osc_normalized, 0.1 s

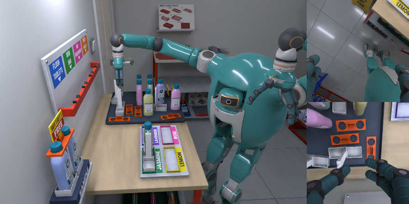R 476 -473 216, 1 3 -100, 52 86 3, 25, tips 0 -22 146, 12 21 147, -12 21 146. L 270 255 316, 0 0 -100, 0 -100 0, 126, tips 0 75 145, 12 -74 147, -12 -74 147. Base. Camera 956 521 676, -51 -72 -47, -81 58 0

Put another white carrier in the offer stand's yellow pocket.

[-0.017, -0.098, -0.046, 0.000, 0.000, 0.000, 0.59, 0.000, 0.000, 0.000, 0.000, 0.000, 0.000, 0.000, 0.000, 0.000, 0.000, 0.000, 0.000, 0.000, 0.000, 0.000, -1.00, 0.000, 0.000, 0.000, 0.000, 0.000, 0.000, 0.000, 0.000, 0.000, 0.000, 0.000, 0.000]
